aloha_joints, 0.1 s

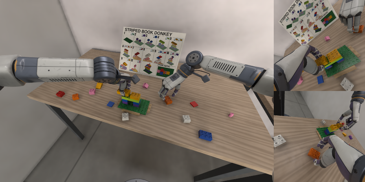R joints 89 49 -96 87 126 -71 -77, 528 -191 792, 0 0 -100, -28 96 0, 48, tips 15 15 124, 23 78 125, 6 78 125, -10 40 66, -21 39 60. L joints 101 35 -101 116 61 -66 70, 525 44 843, 0 0 -100, -94 35 0, 26, tips 15 -26 124, 24 -67 125, 6 -67 125, -10 -42 56, -22 -42 51. Torso joints 532. Base. Head -2 46. Camera 131 -3 1246, 70 -2 -71, -3 -100 0
[1.756, 0.604, -1.767, 2.021, 1.057, -1.143, 1.221, 0.27, 0.015, -0.026, 0.124, 0.024, -0.067, 0.125, 0.006, -0.067, 0.125, -0.010, -0.042, 0.056, -0.022, -0.042, 0.051, 1.555, 0.850, -1.683, 1.511, 2.202, -1.247, -1.339, 0.50, 0.015, 0.015, 0.124, 0.023, 0.078, 0.125, 0.006, 0.078, 0.125, -0.010, 0.040, 0.066, -0.021, 0.039, 0.060, 0.532, 0.000, 0.000, 0.000, -0.034, 0.796]

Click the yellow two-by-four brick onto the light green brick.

[1.754, 0.601, -1.766, 2.022, 1.053, -1.145, 1.232, 0.12, 0.018, -0.056, 0.113, 0.022, -0.051, 0.120, 0.006, -0.053, 0.120, -0.011, -0.043, 0.056, -0.021, -0.041, 0.051, 1.555, 0.850, -1.683, 1.512, 2.202, -1.247, -1.339, 0.50, 0.015, 0.015, 0.124, 0.023, 0.078, 0.125, 0.006, 0.078, 0.125, -0.010, 0.040, 0.066, -0.021, 0.039, 0.060, 0.532, 0.000, 0.000, 0.000, -0.035, 0.796]
